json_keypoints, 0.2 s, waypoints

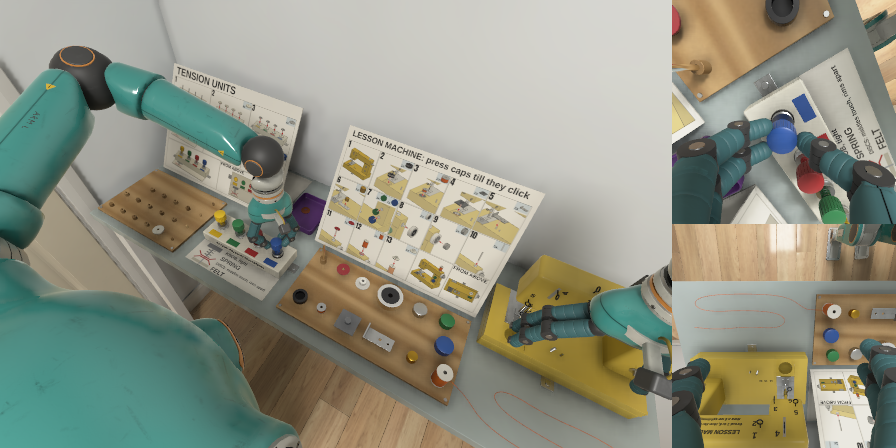R 355 -466 245, 0 0 -100, 0 100 0, 126, tips 0 -75 146, 12 74 147, -12 74 147. L 434 68 74, 0 0 -100, -81 59 0, 20, tips 0 19 145, 12 -18 147, -12 -18 147. Base. Camera 78 -225 656, 61 25 -75, 44 -90 6
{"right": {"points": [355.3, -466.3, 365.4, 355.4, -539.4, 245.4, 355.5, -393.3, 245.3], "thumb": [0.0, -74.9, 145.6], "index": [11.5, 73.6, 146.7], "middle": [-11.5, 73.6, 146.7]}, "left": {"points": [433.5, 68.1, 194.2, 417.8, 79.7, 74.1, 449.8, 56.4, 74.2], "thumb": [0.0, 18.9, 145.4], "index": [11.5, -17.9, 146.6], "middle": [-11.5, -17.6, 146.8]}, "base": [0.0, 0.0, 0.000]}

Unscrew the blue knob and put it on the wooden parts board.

{"right": {"points": [355.2, -466.5, 364.9, 355.2, -539.6, 244.9, 355.4, -393.5, 244.9]}, "left": {"points": [433.1, 67.5, 193.7, 421.9, 69.4, 73.7, 444.7, 65.6, 73.7], "thumb": [0.0, 10.3, 142.4], "index": [11.5, -11.3, 144.7], "middle": [-11.5, -12.5, 144.3]}, "base": [0.3, -0.4, 0.000]}
